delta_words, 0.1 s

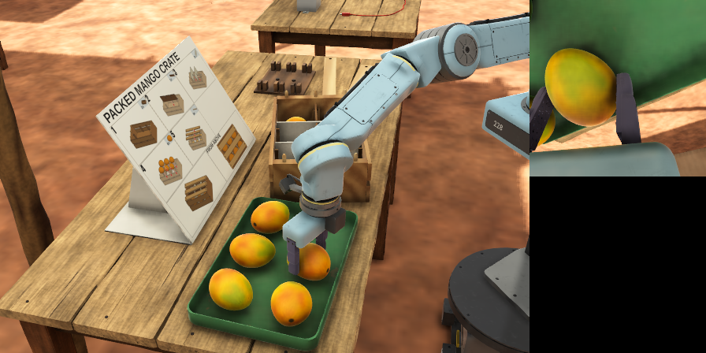R 67 664 793, -2 100 2, 67 0 75, 63. Camera 708, -2 54 84, 100 4 0

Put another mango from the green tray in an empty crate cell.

R right 0 tipaway 0 close 4
